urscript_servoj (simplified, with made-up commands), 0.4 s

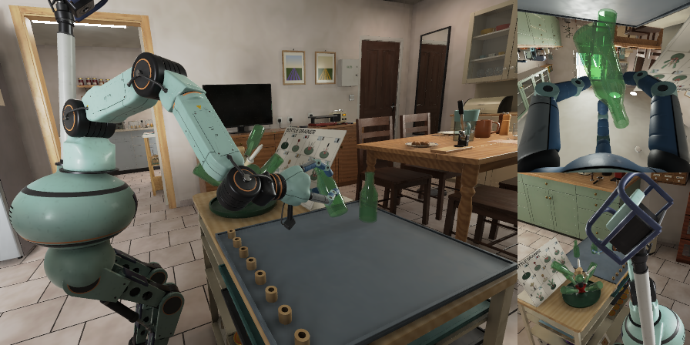R joints 71 68 70 -69 -73 -25, 387 -623 155, 98 -14 -16, 20 88 42, 47, tips 0 -29 145, 35 19 147, -23 12 145. Torso joints 232. Base. Camera -122 -999 344, 59 77 -23, 78 -62 -6
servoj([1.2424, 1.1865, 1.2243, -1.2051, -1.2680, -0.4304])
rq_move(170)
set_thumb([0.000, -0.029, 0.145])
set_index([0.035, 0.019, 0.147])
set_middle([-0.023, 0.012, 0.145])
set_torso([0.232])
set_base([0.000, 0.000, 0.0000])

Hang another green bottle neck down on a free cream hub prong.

servoj([1.2284, 1.1182, 1.3275, -1.1990, -1.3294, -0.7524])
rq_move(197)
set_thumb([0.000, -0.023, 0.143])
set_index([0.015, 0.010, 0.141])
set_middle([-0.010, 0.014, 0.141])
